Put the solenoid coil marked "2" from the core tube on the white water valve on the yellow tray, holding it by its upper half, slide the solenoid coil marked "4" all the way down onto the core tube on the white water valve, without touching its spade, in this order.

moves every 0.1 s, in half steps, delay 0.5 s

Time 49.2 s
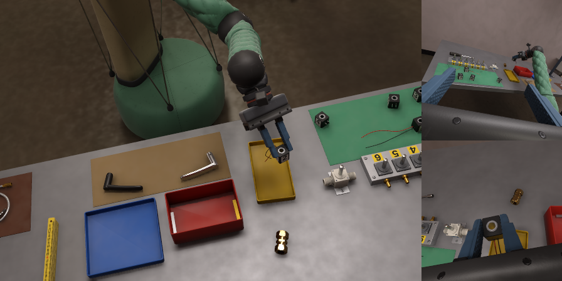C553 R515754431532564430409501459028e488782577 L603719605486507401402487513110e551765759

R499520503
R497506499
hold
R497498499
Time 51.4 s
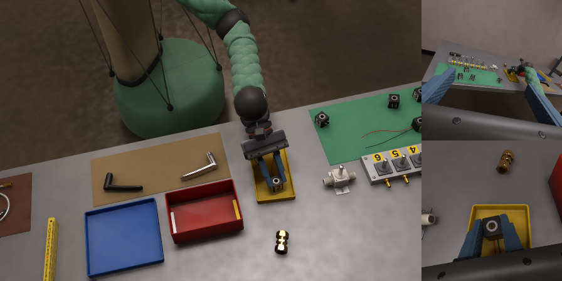C553 R512787430525564427406500467028e484789590 L603719605486507401402488513110e551765759

hold
hold
R498480501
R501458502
R504434509500498500500e517478490
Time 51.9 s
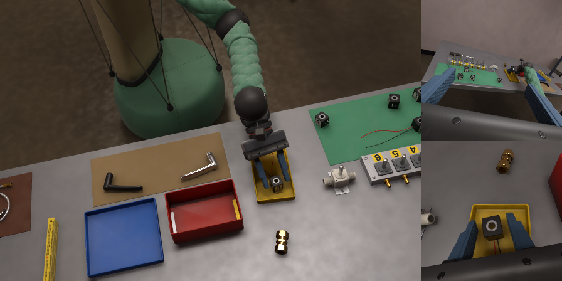C553 R512788430525564427406500467047e484790590 L603719605486507401402487513110e551765759

R512420523502496499503e521476497
R526434550503492501500e524478520
R542452573503488501505e522486545
R551474585503486501500e516494556
R552492586503484503500e494516551
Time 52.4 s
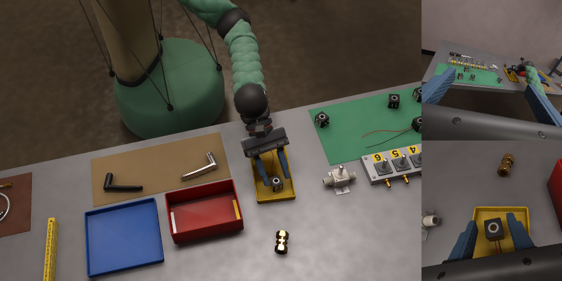C553 R513783431525564427406500467047e486788589 L603719605487507401402487513110e551765759

R552500588505484502500e459550531
R552504588504484500504e433570512
R552510586504484500500e424574501
R552516588504484500500e430562505
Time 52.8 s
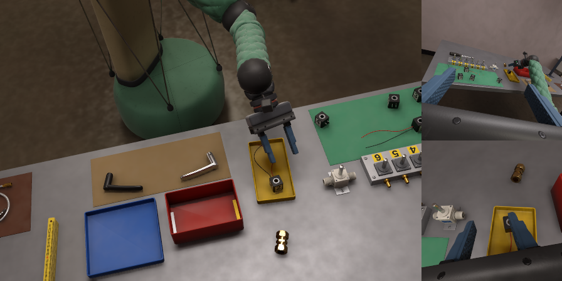C553 R519770441530565430408500461052e491784595 L603719605486507401402487513110e551765759

R548526584503484501500e439552505
R546530578503484501500e442546502
R532526556504488500500e464528503
R521518537e481512506
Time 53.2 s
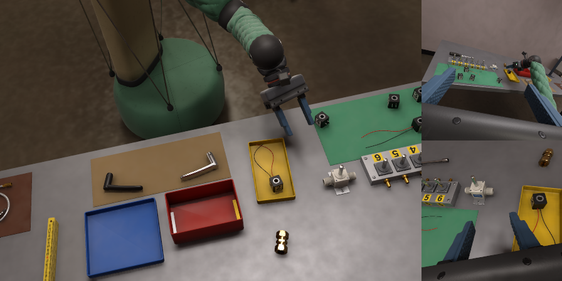C553 R531769461536567435413499451056e484792603 L603719605486507401402487513110e551765759

R508510518502496499500e493506503
hold
hold
hold
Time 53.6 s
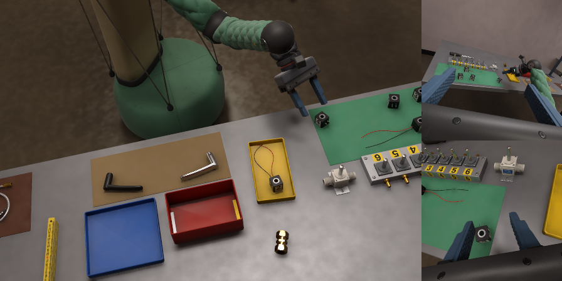C553 R543774480542569441419499441056e469805605 L603719605487507401402487513110e551765759

R500508496503500503500
R503518492507500506500
R506530489510498509500
R508540488513498510500
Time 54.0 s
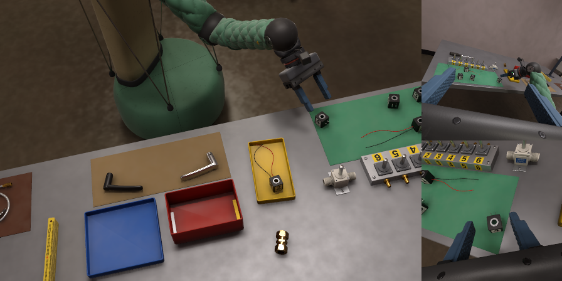C553 R545777485544570444421500438056e467807606 L603719605486507401402487513110e551765759

R506540489510500507500e503496481
R504534489503500503500
R503528492
R502522495
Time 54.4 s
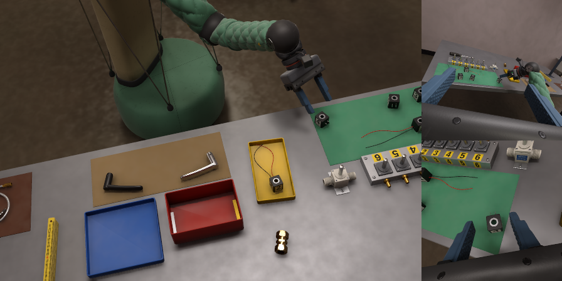C553 R546778485543571445421500438056e468806605 L603719605487507401402488513110e551765759

hold
R499502498
hold
R497498499500500500460
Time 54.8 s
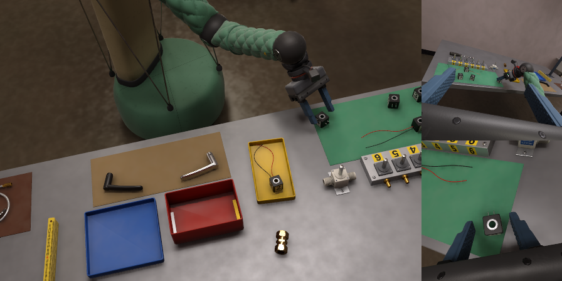C553 R548788482539578451422500438056e468806603 L603719605486507401402487513110e551765759

R497498499500500500460
R497498499500500500460
R498498501500500500460
R498498501500500500490
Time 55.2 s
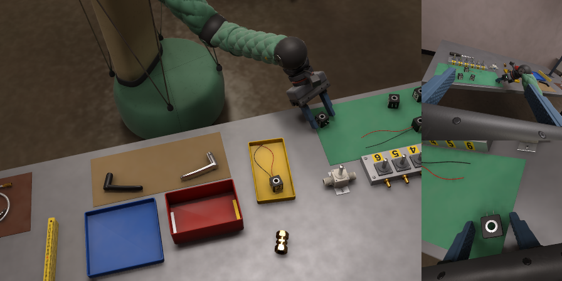C553 R549791482539578451422500438056e467806603 L603719605487507401402487513110e551765759

R497498499502500499490
R497498499502500499490
hold
hold
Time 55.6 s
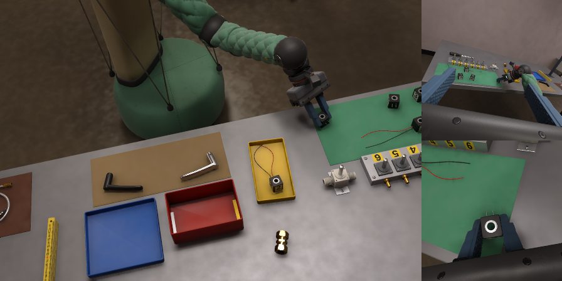C553 R549791481539578451422500438028e467806603 L603719605486507401402487513110e551765759

hold
hold
R497480499
R497458499
R498432496500498500500e524478474
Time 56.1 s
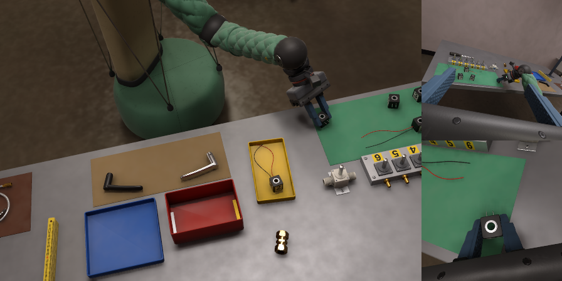C553 R549791482539578451422500438028e468806603 L603719605486507401402487513110e551765759

R500414489500494500500e529472461
R501412473500484500500e529468441
R505420458500474500500e528464426
R505442447500466500500e538454437
R506464445500464500500e535454445
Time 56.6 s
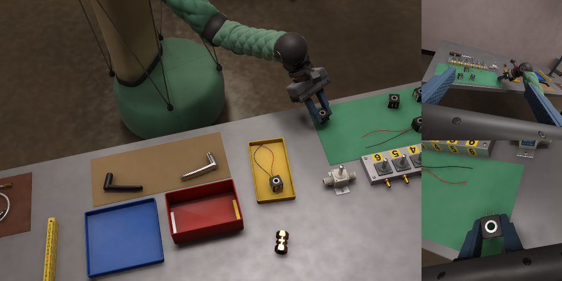C553 R549785482539578451422500437028e469805602 L603719605486507401402487513110e551765759

R506482449499466498500
R504488446499464498500
R503494444502464499500
R503496444500464500500
